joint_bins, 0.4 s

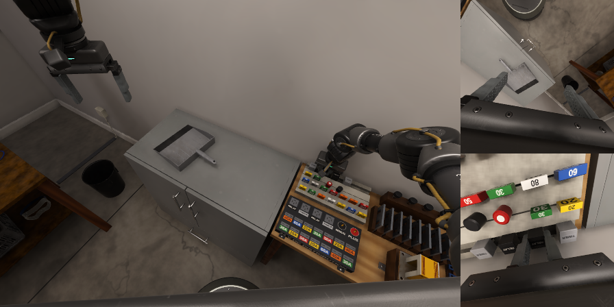R joints 67 34 -115 49 -42 -3 147, 603 -458 38, 19 -12 -97, 55 83 0, 27. L joints 132 28 -129 93 -72 35 148, 552 288 507, 0 0 -100, 0 100 0, 110. Torso joints 919. Base. Camera 125 -4 807, 62 -3 -79, -5 -100 0

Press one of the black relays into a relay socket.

144 145 133 174 112 107 142 0 128 128 128 129 128 128 128 255 128 128 128 128
